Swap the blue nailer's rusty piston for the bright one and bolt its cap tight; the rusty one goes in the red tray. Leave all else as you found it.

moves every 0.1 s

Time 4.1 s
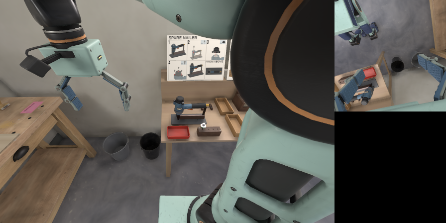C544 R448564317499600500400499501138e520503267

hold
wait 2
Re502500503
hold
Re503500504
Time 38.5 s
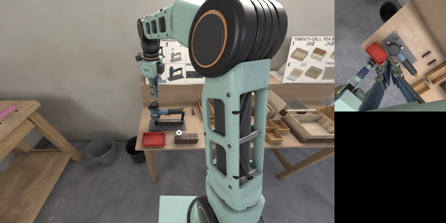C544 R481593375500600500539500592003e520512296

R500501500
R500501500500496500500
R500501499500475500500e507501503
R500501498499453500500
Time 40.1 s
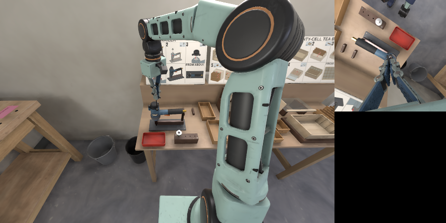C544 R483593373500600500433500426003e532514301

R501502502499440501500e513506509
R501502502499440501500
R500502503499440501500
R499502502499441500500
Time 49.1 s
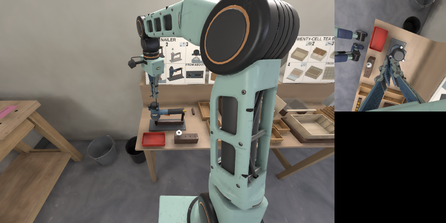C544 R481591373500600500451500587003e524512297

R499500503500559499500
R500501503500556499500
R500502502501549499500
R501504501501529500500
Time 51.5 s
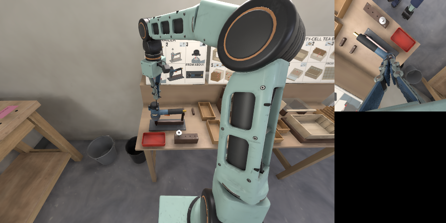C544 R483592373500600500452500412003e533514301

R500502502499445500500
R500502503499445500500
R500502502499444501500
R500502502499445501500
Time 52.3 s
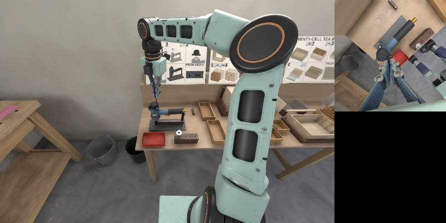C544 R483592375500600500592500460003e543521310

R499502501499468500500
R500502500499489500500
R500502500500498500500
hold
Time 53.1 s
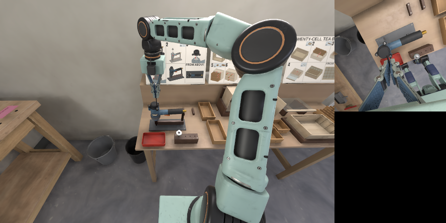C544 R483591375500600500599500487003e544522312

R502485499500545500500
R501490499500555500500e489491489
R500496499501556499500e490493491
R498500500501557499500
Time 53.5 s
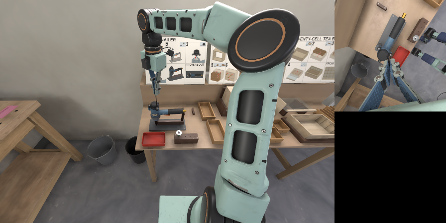C544 R483586375500600500571500430003e540518307

R496500500500557500500
R494500501500556500500
R493499502500556500500
R491500502501557500500
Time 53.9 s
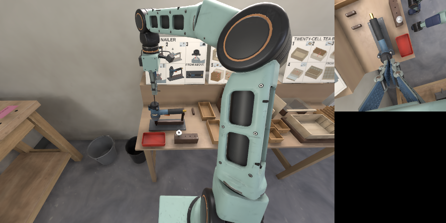C544 R481586375500600499484499401003e534516305

R490500502501557499500
R489500503501557499500
R489500503501557500500
R489500504501556500500e489502503
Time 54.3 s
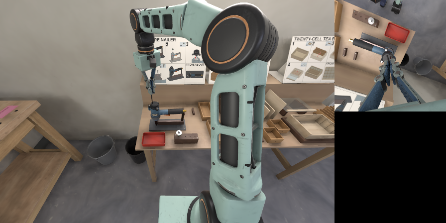C544 R476587376500600500415500448003e527516304

R489499504501557500500
R490500505500557500500
R490500504500557501500
R491500504501557500500
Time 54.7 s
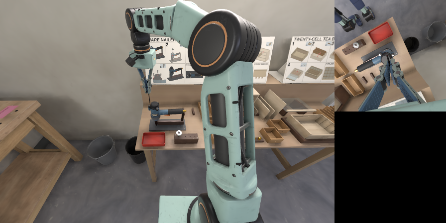C544 R472586378500600500402500519003e521518306

R493500504501557500500
R495500504501557500500
R497501503500556500500
R498503503500557500500
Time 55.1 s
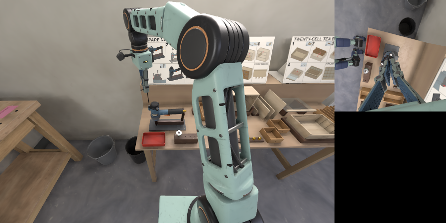C544 R469587380500600500459500591003e516518305

R499505502500553499500
R500503501501534500500
R500499500501512500500
hold
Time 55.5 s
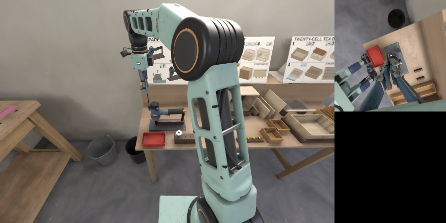C544 R469588380500600500509500600003e514518304

hold
hold
hold
R500504502500524500500e499502503
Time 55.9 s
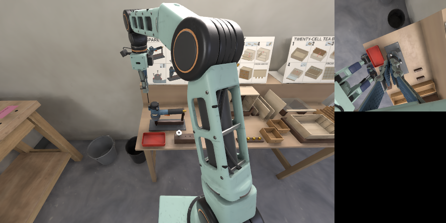C544 R469588380500600500513500599003e514518304

R500507503500544500500
R500506502500533500500
hold
hold
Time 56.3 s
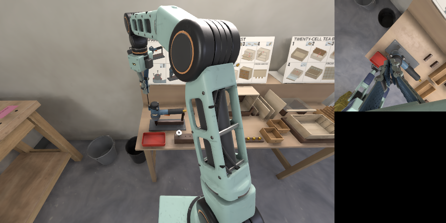C544 R469590381500600500550500587003e513519304

hold
R500504501
R501507500
R501507500
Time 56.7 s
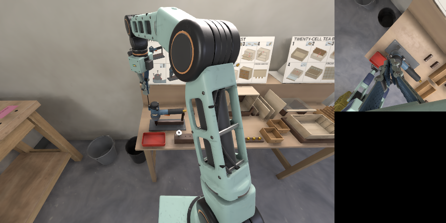C544 R469592381500600500549500587003e513519304

R500504500
R500504500
R500505500
hold
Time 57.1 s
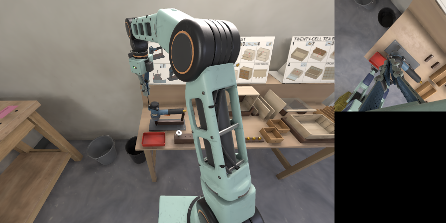C544 R469593381500600500549500587003e513519305

hold
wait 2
R500501499499476500500
R499501499499451500500
R500501498499441500500
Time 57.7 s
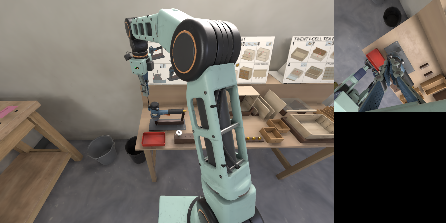C544 R469593381500600500517500599003e514519305

R500501498500439501500
R501501498500441501500
R501501499499440501500e512501506
R502501499499440500500
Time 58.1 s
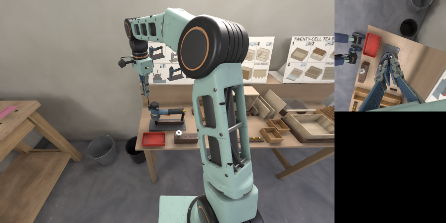C544 R469593380500600500442500582003e518519307

R502501500499440501500
R502501500500440501500
R502502501500441500500
R502502501500440500500
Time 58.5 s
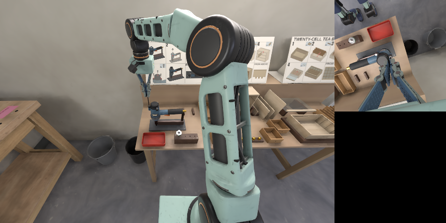C544 R470593380500600500400500495003e522520309

R502502502500440501500e512505508
R501502502499441501500
R501502503499441501500
R500502503500440501500
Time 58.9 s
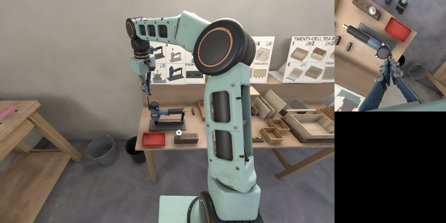C544 R471593380500600499442499419003e526522312

R500502502500441501500
R499502503500440501500e512508511
R499502503499440501500
R499502503499440501500
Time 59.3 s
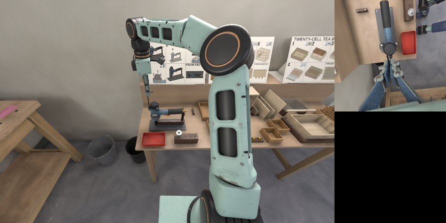C544 R471593381501600500516500401003e530525316

R498502502499441501500
R498502502500440501500
R498502501499440501500e509512511
R497502501499440501500
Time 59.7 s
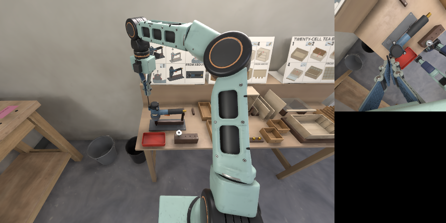C544 R471593382500600500592500460003e533529320

R498501501499445501500
R499498500499468501500
R500494500500497500500
R501494500500527500500
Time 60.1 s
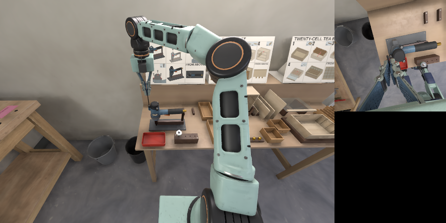C544 R470592382500600499600500508003e535531322

R501496499501549499500e496492493
R502500499501558499500
R502501498501559500500
R501500498500559500500
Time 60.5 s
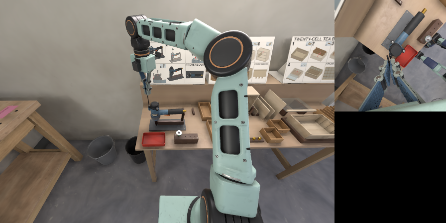C544 R471591381500600500581500441003e533527318

R501499498500559500500
R500500499500560499500
R501499498501559499500
R500500498501559499500e494493491
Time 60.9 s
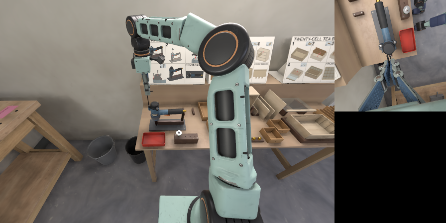C544 R471591381500600499505499400003e528523314

R499500497501560500500
R499500498500560500500
R498499498500560500500
R498500499501560500500
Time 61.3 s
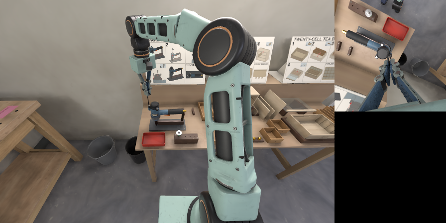C544 R471591380500600499418500442003e525521310

R498500500501560500500
R498500500500559500500
R498500500500559500500e492499497
R498500500500560499500
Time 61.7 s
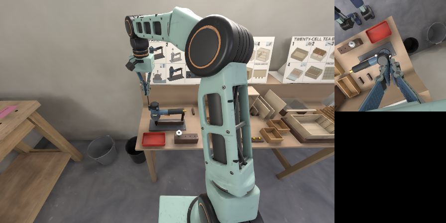C544 R470591380500600500404500527003e521519308

R498500501501561499500
R498500502501560500500
R499500502501559500500
R500499502500560500500
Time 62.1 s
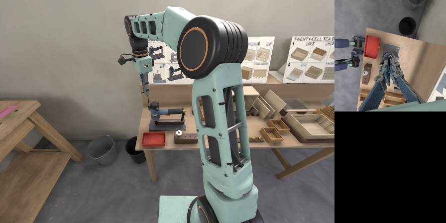C544 R469591380500600500451500587003e516519306

R499500502500559499500
R500501502501555499500
R500502502501548500500e496500499
R500503501500529500500
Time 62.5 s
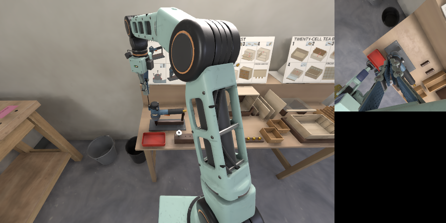C544 R469592381500600500541500591003e513519305

R501506501500510500500
R500505500500502500500
hold
hold
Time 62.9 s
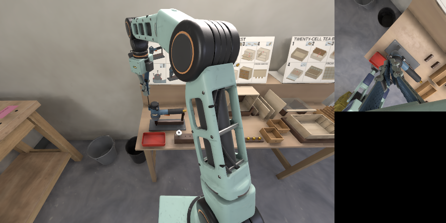C544 R469593381500600500550500587003e513519305

R500501499500475500500
R499501498500450500500
R500501498499440500500
R501501498499441501500
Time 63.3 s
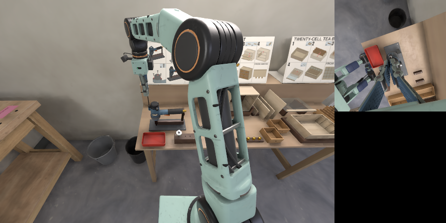C544 R469593381500600500493500600003e515519306

R501501498499441501500
R501501499500440500500
R501501499500440500500e512502506
R502501500499441501500
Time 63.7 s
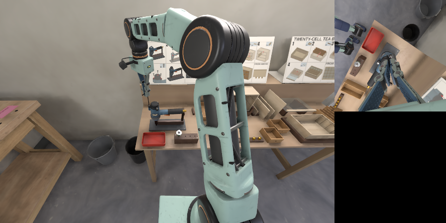C544 R469593380501600500425500566003e519519307

R503501501499441501500
R502501501500441501500
R502501501500441500500
R502501502500440500500
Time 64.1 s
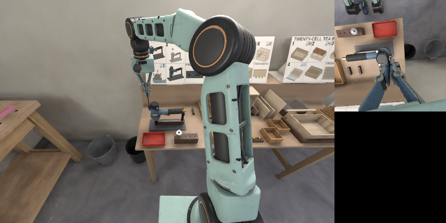C544 R471593380500600500401500483003e523520310

R501502502500441501500
R501502502500440501500e513505509
R500502503500440501500
R500502503499440501500
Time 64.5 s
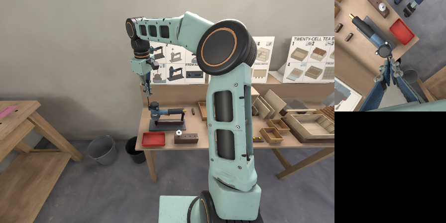C544 R471593380500600500461500408003e528522313

R499502503499441501500
R499502503500440501500
R498502503500440501500
R498502502499441501500e510511512
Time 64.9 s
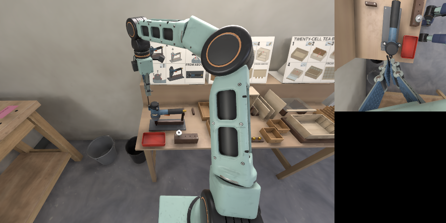C544 R471593381500600500538500407003e531526317

R498502502499441501500
R498502502499440501500
R497502501499441501500
R497501501499445501500
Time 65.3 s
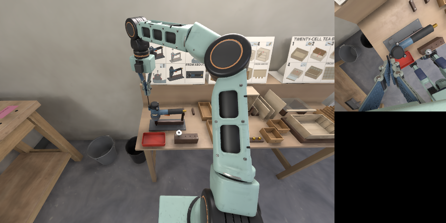C544 R470593382500600500598500482003e534530321

R499498500500469501500
R500494500500497500500e501501501
R501494500501527500500e498496497
R502497500500549500500e495492493
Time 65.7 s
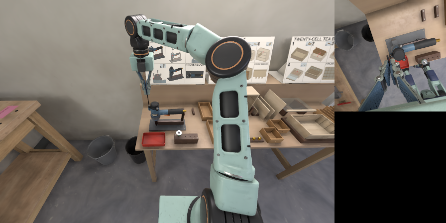C544 R470591382500600500600500492003e534531322

R502500499500558500500
R501500498500559499500
R501500497501560499500
R501500498501560500500e494491490
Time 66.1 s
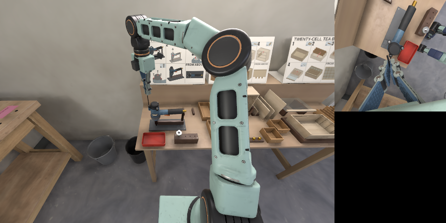C544 R471591381500600499566500425003e531526317

R501499498501559500500
R501500498500560500500
R499500497500560500500
R499500498500559499500
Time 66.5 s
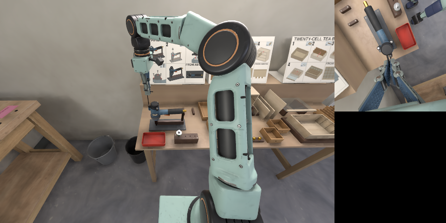C544 R471591380500600500472500404003e528522313

R499499498500560499500e492495493
R499500498501559500500
R499500499501559500500
R497500499500560500500
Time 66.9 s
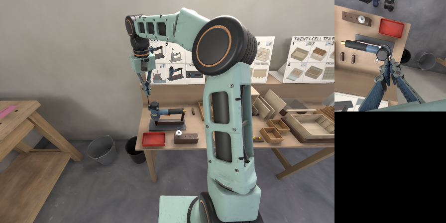C544 R471591380500600500412500452003e524520309

R497500500500560500500
R498500501501560499500
R498499501501559499500
R498500501501559500500e493499498
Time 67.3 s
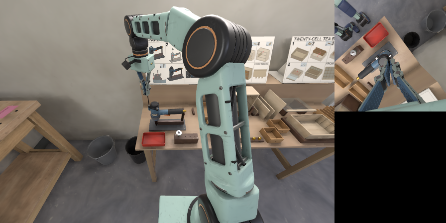C544 R470591380500600500413500548003e519519307

R498500501500559500500
R499500502500561500500
R499500502501560500500
R500500502501559499500
